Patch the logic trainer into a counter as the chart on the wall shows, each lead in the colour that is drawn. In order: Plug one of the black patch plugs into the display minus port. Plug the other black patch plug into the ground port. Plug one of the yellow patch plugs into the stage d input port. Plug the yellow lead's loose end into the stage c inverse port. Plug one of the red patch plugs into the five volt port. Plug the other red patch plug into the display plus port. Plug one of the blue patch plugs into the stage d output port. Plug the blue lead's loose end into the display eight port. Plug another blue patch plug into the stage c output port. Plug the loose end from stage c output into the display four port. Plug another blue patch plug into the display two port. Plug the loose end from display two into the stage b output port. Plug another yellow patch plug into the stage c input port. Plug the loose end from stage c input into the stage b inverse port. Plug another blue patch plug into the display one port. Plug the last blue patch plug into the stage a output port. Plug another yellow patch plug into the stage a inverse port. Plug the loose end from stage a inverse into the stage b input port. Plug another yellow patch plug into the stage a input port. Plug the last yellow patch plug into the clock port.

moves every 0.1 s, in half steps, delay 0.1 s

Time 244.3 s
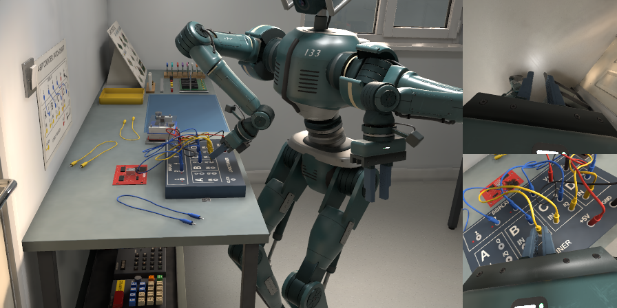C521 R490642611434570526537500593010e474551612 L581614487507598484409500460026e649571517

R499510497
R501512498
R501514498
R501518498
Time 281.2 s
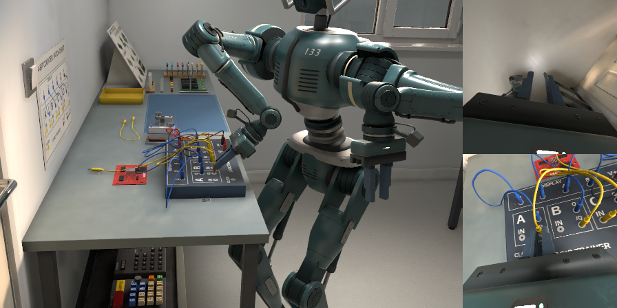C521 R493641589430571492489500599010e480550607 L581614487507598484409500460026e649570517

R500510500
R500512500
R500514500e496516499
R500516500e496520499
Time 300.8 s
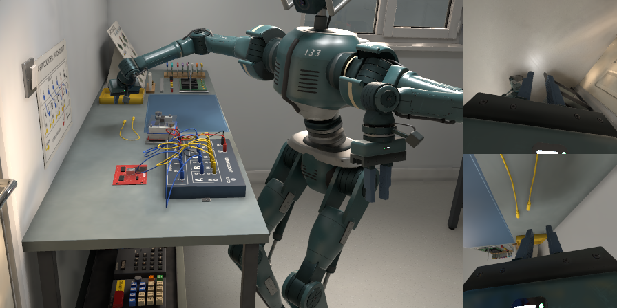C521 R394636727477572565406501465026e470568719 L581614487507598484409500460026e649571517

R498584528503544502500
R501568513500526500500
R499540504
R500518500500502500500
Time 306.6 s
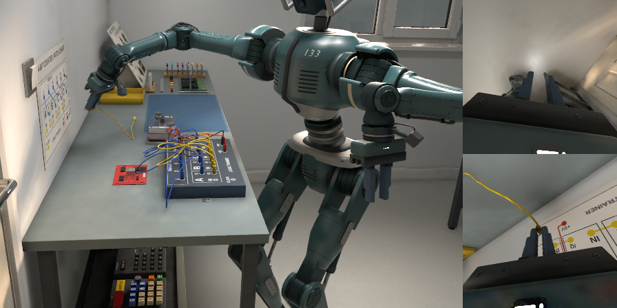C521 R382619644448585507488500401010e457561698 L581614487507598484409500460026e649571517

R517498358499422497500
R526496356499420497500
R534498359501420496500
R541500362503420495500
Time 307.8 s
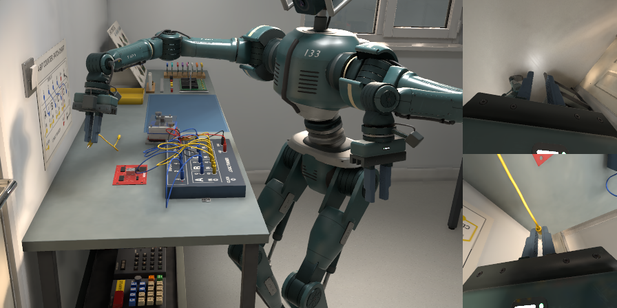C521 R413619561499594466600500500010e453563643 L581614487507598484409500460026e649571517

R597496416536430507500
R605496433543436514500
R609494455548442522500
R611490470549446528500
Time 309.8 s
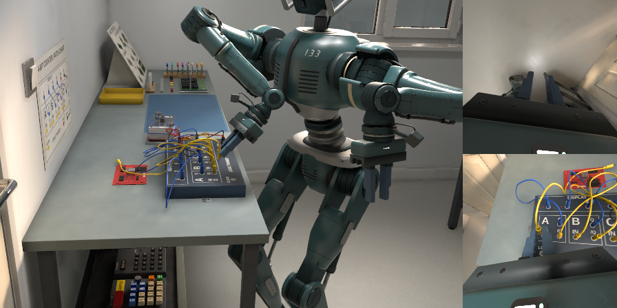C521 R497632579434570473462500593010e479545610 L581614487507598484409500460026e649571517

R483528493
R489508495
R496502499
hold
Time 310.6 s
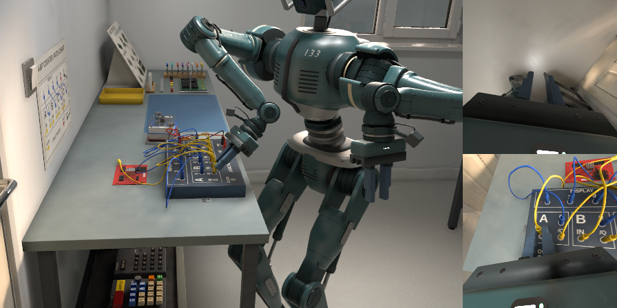C521 R494637578434570473462500593010e478547610 L581614487507598484409500460026e649571517

R504506498
R507512497
R504514498
R501514498
R500514500
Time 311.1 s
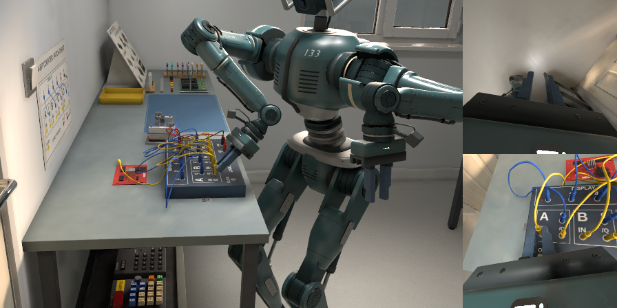C521 R495639577434570473462500593010e479549608 L581614487507598484409500460026e649571517

R502512501
hold
R501504498
hold
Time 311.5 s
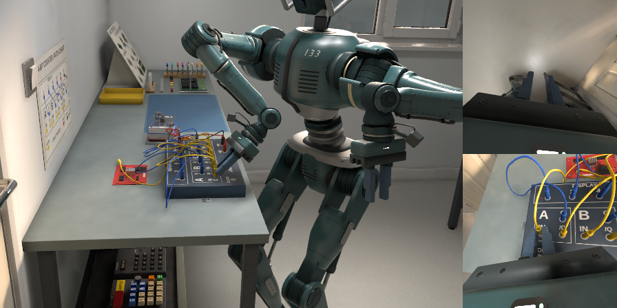C521 R495641577434570473462500593010e479551608 L581614487507598484409500460026e649571517

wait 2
R500504500
R502508501
R502512501
R503514499501498498500e496516499
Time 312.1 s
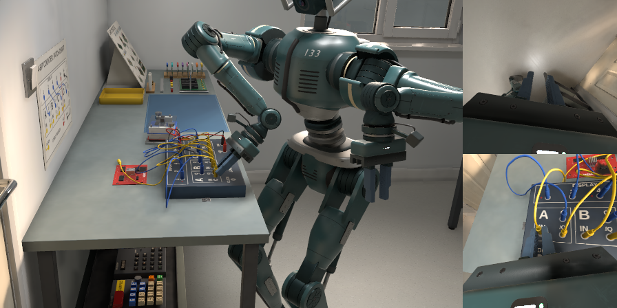C521 R495642577433570473462500593010e479551607 L581614487507598484409500460026e649571517

R503516499e492518502
R503518499e492520502
R504520501e496518499
R504522501e492520502
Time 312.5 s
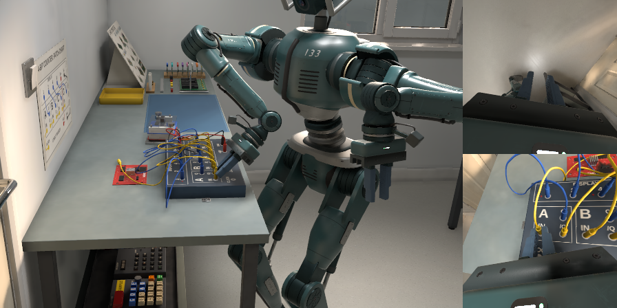C521 R495643577433569473462499592010e478554607 L581614487507598484409500460026e649571517

R504522501e494520501
R504526501e494522501
R500502500501500498500e496498502
R500500500502500494500e497492505
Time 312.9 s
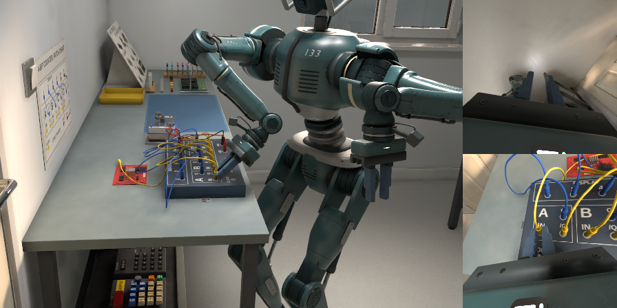C521 R495644577432567472462500593010e478556607 L582614487507598484409500460026e649571517

Re497492505
hold
hold
hold
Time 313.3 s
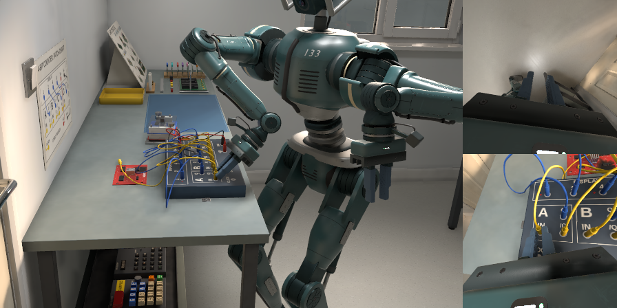C521 R495644577433569473462500593010e478555607 L581614487507598484409500460026e649571517

R503500499501498498516
hold
R502498501501500498500
hold
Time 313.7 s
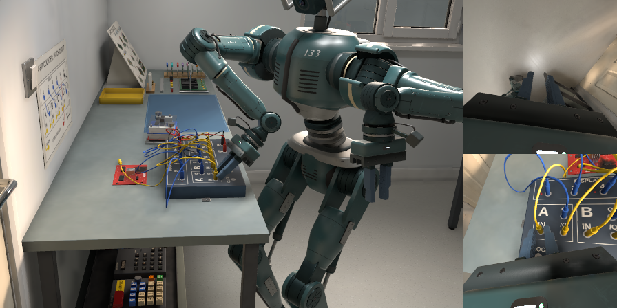C521 R495644577434570473462500592026e478555608 L581614487507598484409500460026e649570517

R503496502
R514486507
R529466514501502498500
R543442529502512497500
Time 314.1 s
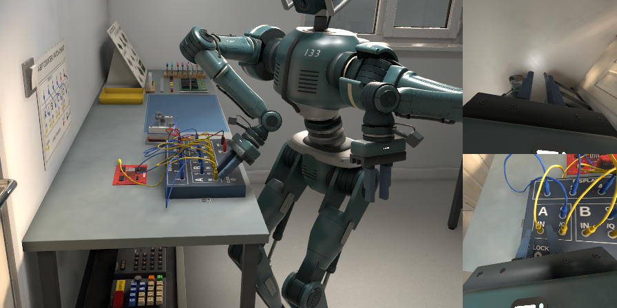C521 R497642578434570473462500592026e478553607 L581614487507598484409500460026e649570517

R541428537503528492500
R511434538504550483500
R480448537506570477500e466462544
R463460533502578475500e459466554
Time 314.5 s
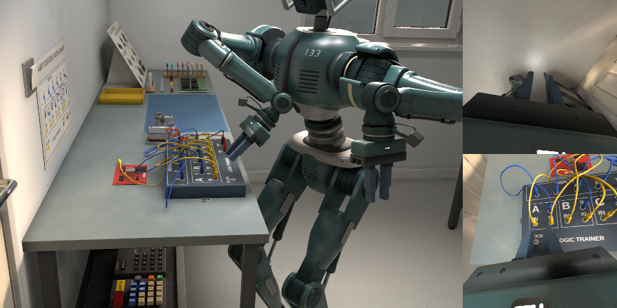C521 R502629586436577492487500599026e475547613 L581615487507599484409500460026e649570517

R462468528498578474500
R461476527493578474500
R457484524491580477500
R458488523487578480500
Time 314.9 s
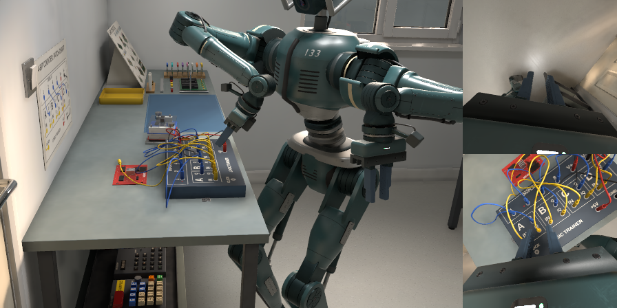C521 R492622592459588524549499587026e464545627 L581614487507598484409500460026e649571517

R458490520484578480500
R456492519482578483500
R455496518480578487500
R457498515478576490500
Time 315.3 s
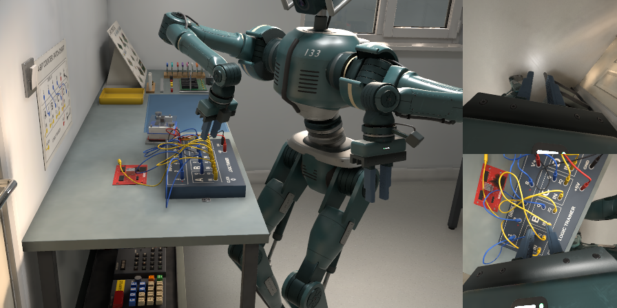C521 R483620596486595528588499547026e455548644 L581614487507599484409500460026e649571517

R455498513477576492500
R451498513476576496500
R449498512476576501500
R447498511475576505500
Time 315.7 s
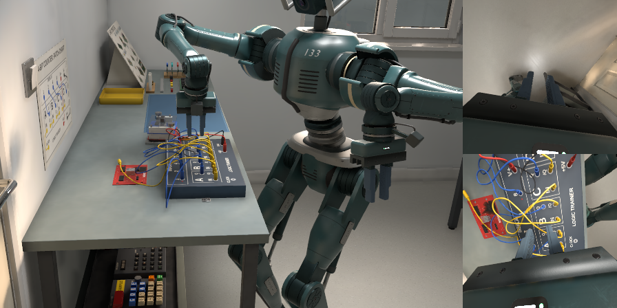C521 R473620599502599514600499494026e451551662 L581614487507599484409500460026e649571517

R445500511476578508500
R443502513476578511500
R441502513478578514500
R441502513482576517500
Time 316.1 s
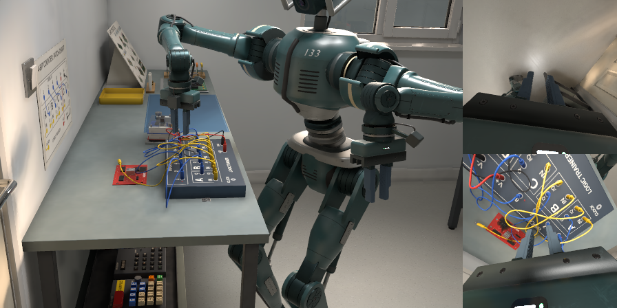C521 R463620601499600498585499447026e452553677 L581614487507599484409500460026e649571517

R438502514482576519500
R436504517486578522500
R436504520489580524500e504494512
R437506523492578526500
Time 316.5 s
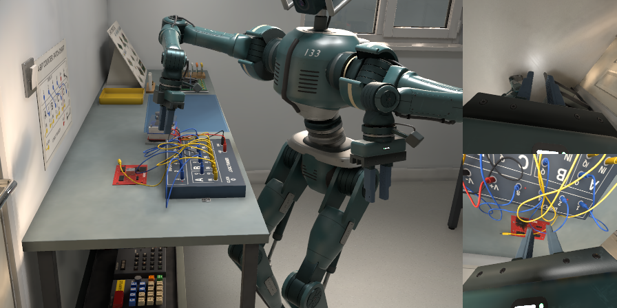C521 R449621605482598491544500410026e453554684 L581614487507598484409500460026e649570517

R437508523496578528500
R437512526501578527500
R437514526504578527500
R438516528507578526500
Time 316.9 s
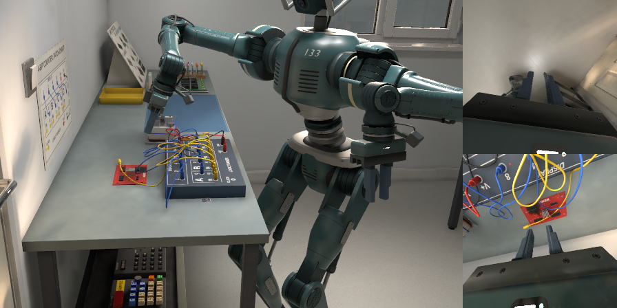C521 R435623611460591509482502402026e452554679 L581614487507598484409500460026e649570517

R441520531511578527500
R443530532514578526500e493512431
R446542531516576523500
R446558531518576519500
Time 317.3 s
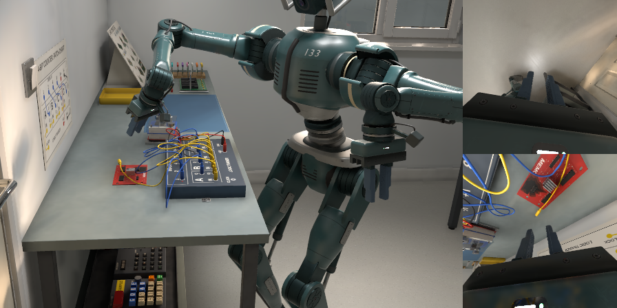C521 R424628617457583536438502422026e450557665 L581614487507598484409500460026e649570517

R451572530521572516500
R462580525518558512500
R475578517513542509500
R486560510507522504500
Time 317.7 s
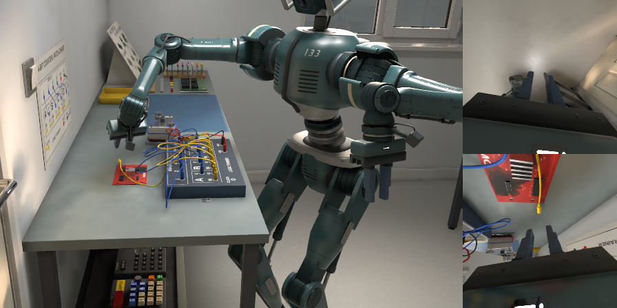C521 R415643623473572564409502459026e451571649 L581614487507598484408500460026e649570517

R495536504502508501500
R497516501
hold
hold
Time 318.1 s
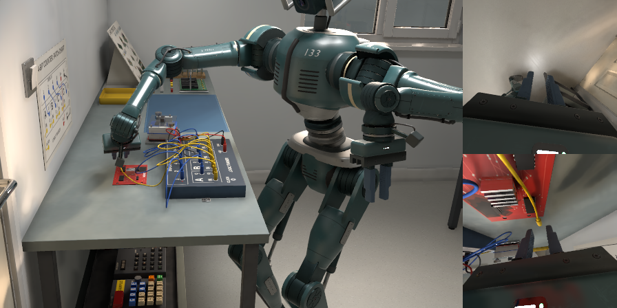C521 R414650624477570567406502466026e452574647 L581614487507598484409500460026e649570517

hold
hold
R499500502
R498502506499502502500
R497504508
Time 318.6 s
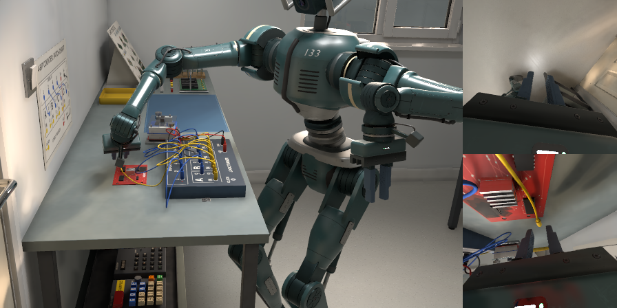C521 R413650624477570567406501466026e452574648 L581615487507598484409500460026e649570517

R496504509499502502500
R496504509499502502500
R496504509499502502500
R497506508499502502500
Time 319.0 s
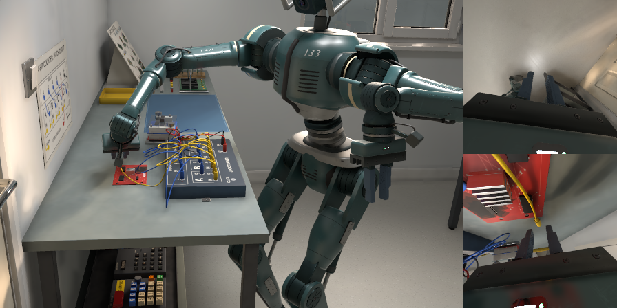C521 R413651626477571567406500467026e452574649 L581614487507598484409500460026e649570517

R499510504
R499512502
R500512500
R500512500
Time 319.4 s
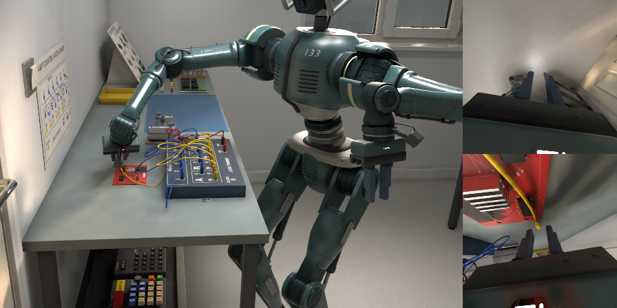C521 R412653627477571567405500468026e452576649 L581614487507598484409500460026e649570517

R500512500
R500512500
R500512500
R501512498
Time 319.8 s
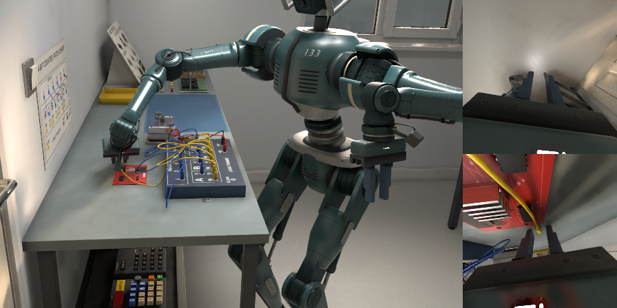C521 R412655627477571567405500468026e452577648 L581614487507598484409500460026e649570517

R499512497
R500500500
hold
hold
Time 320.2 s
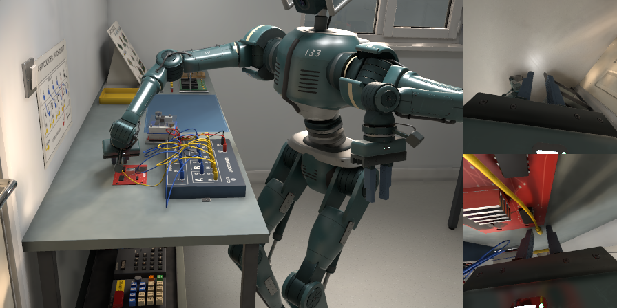C521 R413655627477571567405500467026e452577648 L581615487507598484409500460026e649570517

hold
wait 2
R498500499500500500474
hold
hold
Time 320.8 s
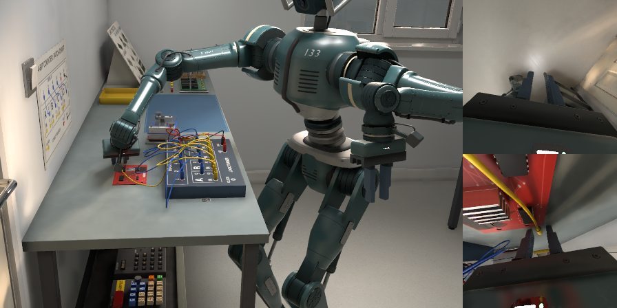C521 R412655627477571567405500468019e452577648 L581614487507598484409500460026e649570517

hold
hold
hold
R500490500
R502472501
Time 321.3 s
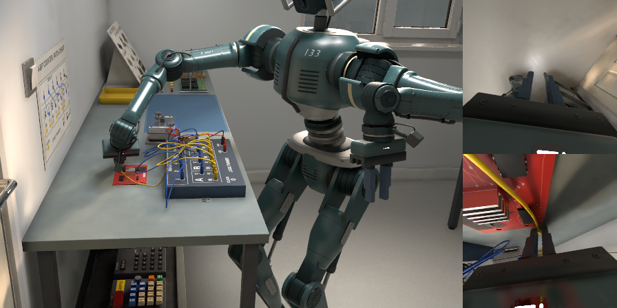C521 R412655627477571567405500468010e452577648 L581614487507598484409500460026e649570517

R507440497497494498500
R514408493493480496500
R524394485487462494500
R538400475483442489500
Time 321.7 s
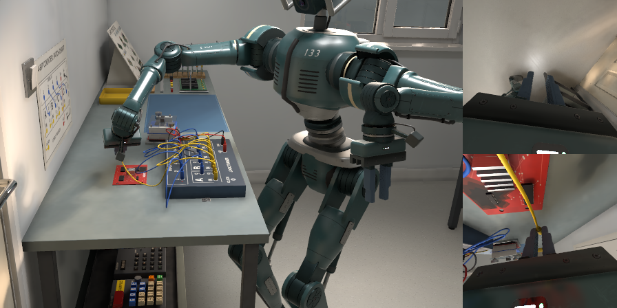C521 R414641625472574561409500458010e450565658 L581615487507598484409500460026e649570517

R550418468479430484500
R558432464480424480500
R561446462484424477500e510462569
R564458461487424477500
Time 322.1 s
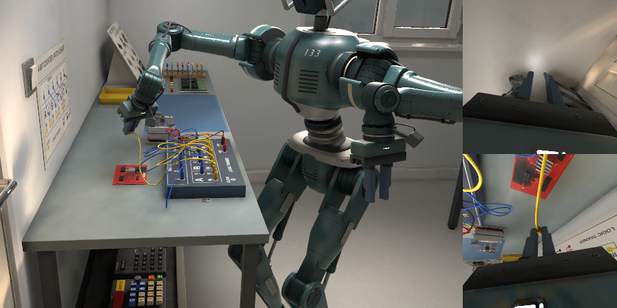C521 R425624618457585531441500419010e451555674 L581614487507599484409500460026e649571517

R570468460489424473500
R573476462493424471500
R575482463498422470500
R576486464500424471500e504494512
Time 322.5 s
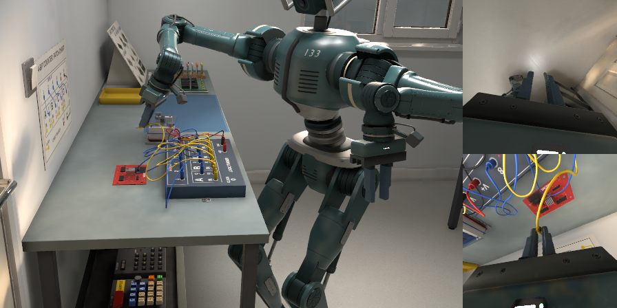C521 R439617610465594503492500400010e453553682 L581614487507598484409500460026e649571517

R578488465504424472500e500494500
R580490467507422471500e498492482
R580494469513422473500
R579494471515424477500
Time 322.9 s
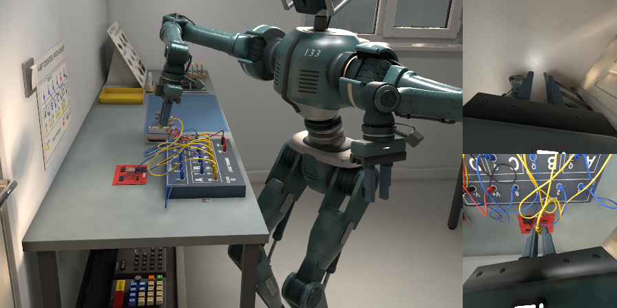C521 R456615603486599493545500411010e452551679 L581614487507598484409500460026e649570517

R580496474519424479500
R577498474520424480500
R574500475524424482500
R574500475526424486500e506490403
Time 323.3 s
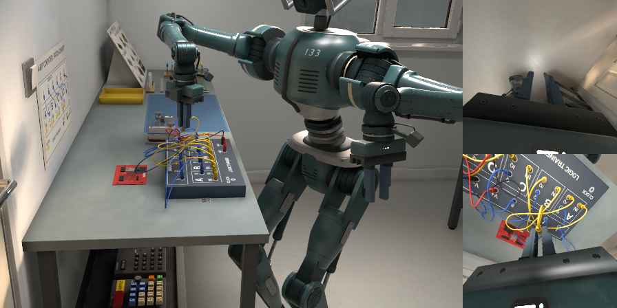C521 R472614597502600504586500448010e451551664 L581614487507598484409500460026e649570517

R572500478527424492500
R569498479527424496500
R565500478529424500500
R563500474529424503500
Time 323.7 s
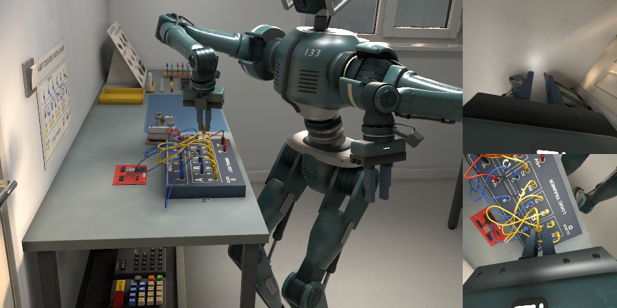C521 R487614592499597525600500501010e455549642 L581614487507598484409500460026e649570517

R560500475527424506500e556484391
R558502474525424509500e571464396
R555504474523426515500e590446401
R552506472521426519500e594458409
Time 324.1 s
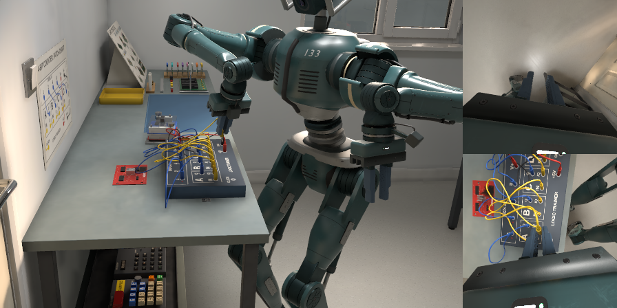C521 R501615586472588537580501559010e470543620 L581614487507598484409500460026e649570517

R547510473520424520500e588482422
R540516472517424521500
R532534473513426523500
R525558476509430525500
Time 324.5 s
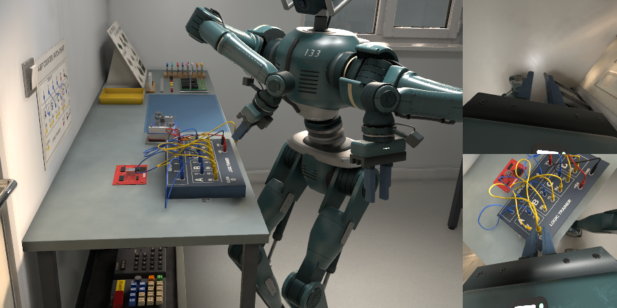C521 R509617581444579527544500590010e487541605 L581615487507598484409500460026e649571517

R512578482506446521500e550548454
R495586489503470509500
R479572498
R473542504498498499500
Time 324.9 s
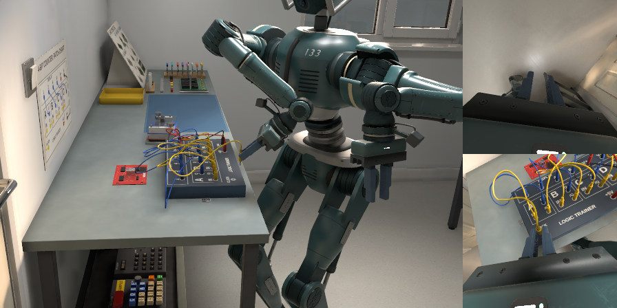C521 R510633578430570509513500599010e494551598 L581614487507598484409500460026e649570517

R478516504
R489504502
hold
hold
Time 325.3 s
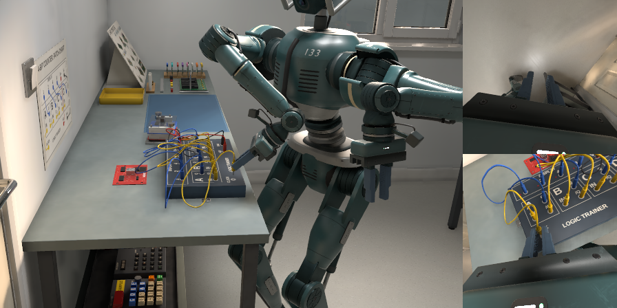C521 R507637578430571508512500599010e492551599 L581615487507598484409500460026e649570517

hold
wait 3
R499506502e498512499
R501514503e494526498
R501516503e491532499
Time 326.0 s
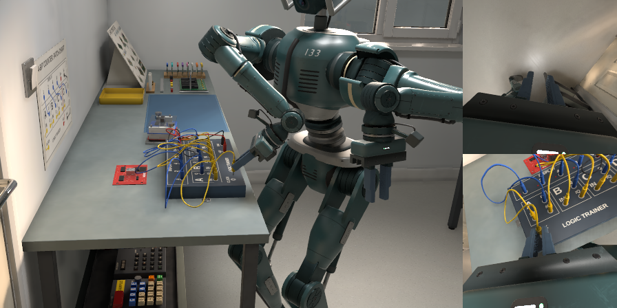C521 R507638579430571509512500599010e491553599 L581615487507598484409500460026e649570517

R500516500e490526501
R498514499
R500512500
R500508500
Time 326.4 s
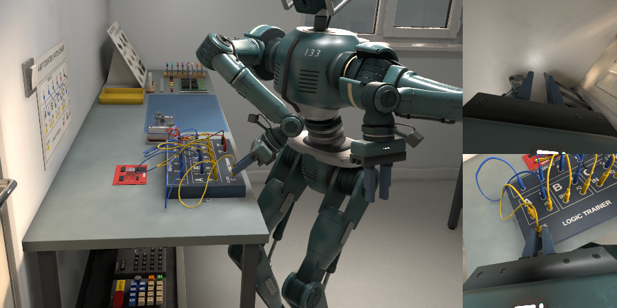C521 R507641579430571509513500599010e490557598 L581614487507598484409500460026e649570517

hold
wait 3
R500504500
R500508500
R501512498
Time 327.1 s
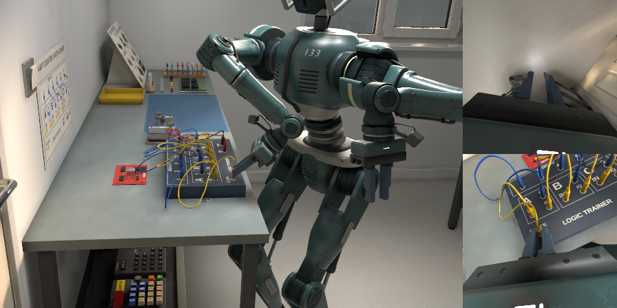C521 R507642579430571509513500599010e490558598 L581614487507598484409500460026e649570517

R501514498
R501516498
R501518498
R501520498
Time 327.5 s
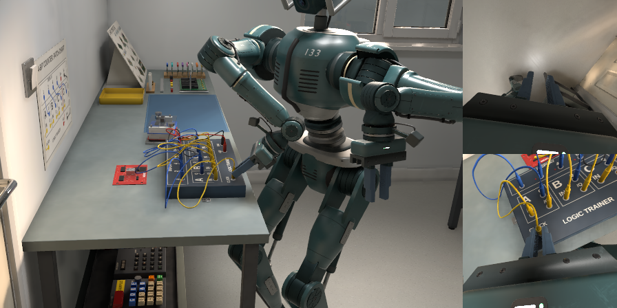C521 R507644579429570509513500599010e491560598 L581614487507598484409500460026e649570517

R503520499
R503522499e494520501
R498500499500500500500e500500500
R500502500501500496500
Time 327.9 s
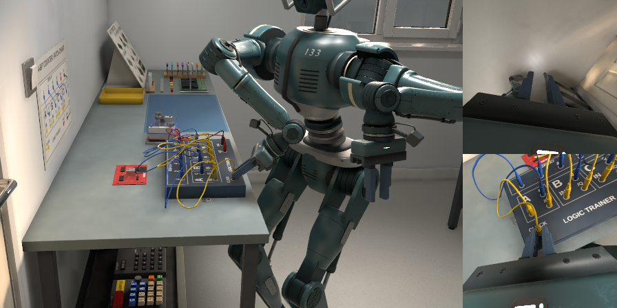C521 R507644579427568509513501599010e492561597 L581614487507598484409500460026e649570517

hold
hold
hold
hold
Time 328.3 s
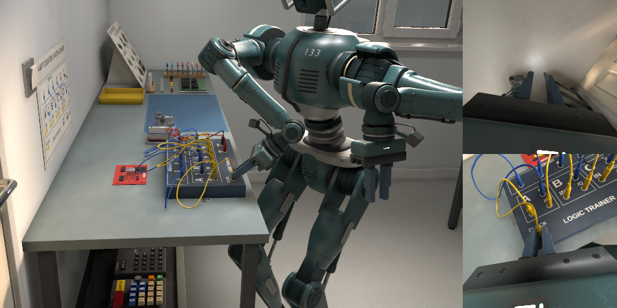C521 R507644579429569509513500599010e491560597 L581614487507598484409500460026e649570517

R501502498499500497516
hold
hold
R502500501
R502498501
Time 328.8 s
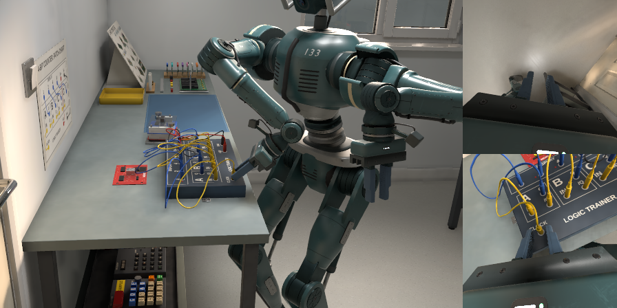C521 R507644579429570509513500599026e491560598 L581614487507598484409500460026e649570517

R503486499
R504468501501498498500
R509438501501498496500
R514412500499500490500
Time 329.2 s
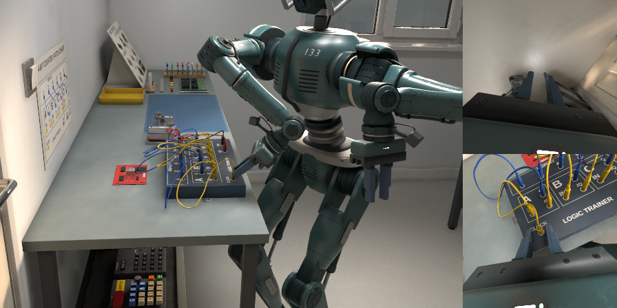C521 R508640579430571509512500599026e490556599 L581614487507598484409500460026e649570517

R514404497497502479500
R511416498498500467500
R507438500497500469500
R504460501497500479500e473468533
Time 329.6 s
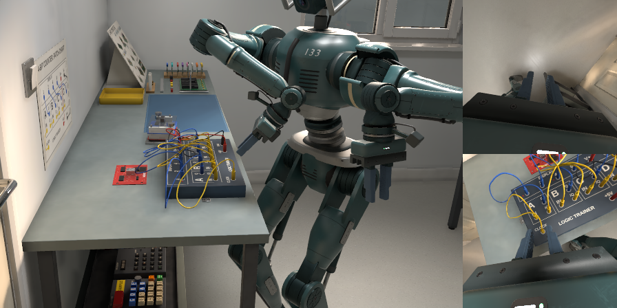C521 R511621578443582507512500599026e480545608 L581614487507599484409500460026e649570517

R503482499e492476516
R503494499499500497500
R500500500
hold
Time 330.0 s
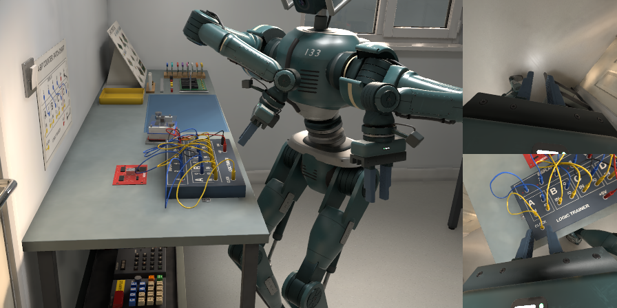C521 R511617578449586506512500599026e479542610 L581615487507599484409500460026e649570517

hold
hold
hold
hold
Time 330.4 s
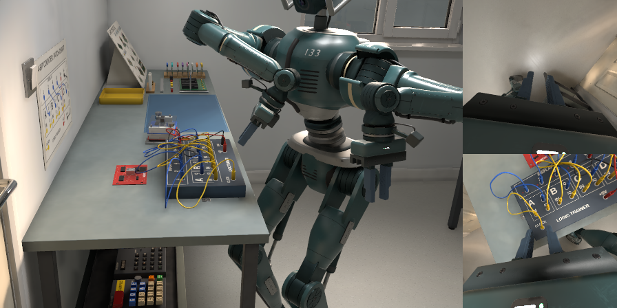C521 R511617578448585506513500599026e479542610 L581614487507598484409500460026e649570517

hold
hold
hold
hold
